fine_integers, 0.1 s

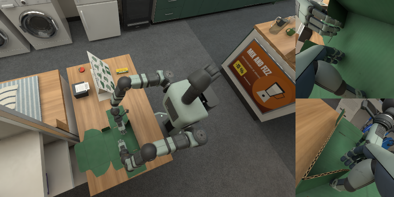R 437 -57 41, -21 12 -97, 16 98 9, 42, tips 12 12 105, 18 67 105, 3 67 105, -11 68 102. L 494 70 13, 5 -2 -100, -1 100 -2, 81, tips 12 8 103, 18 -89 104, 4 -90 105, -11 -90 102. Base. Camera 452 197 1197, -23 -35 -91, -93 36 9
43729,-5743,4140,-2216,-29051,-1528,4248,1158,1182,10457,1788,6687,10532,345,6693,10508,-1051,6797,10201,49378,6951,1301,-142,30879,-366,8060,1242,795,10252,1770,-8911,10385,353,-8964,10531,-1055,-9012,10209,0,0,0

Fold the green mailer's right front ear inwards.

41799,-3776,3890,-2221,-28927,-1536,4071,1180,1325,10450,1785,6699,10531,343,6701,10505,-1054,6807,10198,48806,7388,-571,-148,31113,9,6963,1734,597,10316,1772,-8917,10383,453,-8561,10731,-1055,-9013,10209,-1,1,0
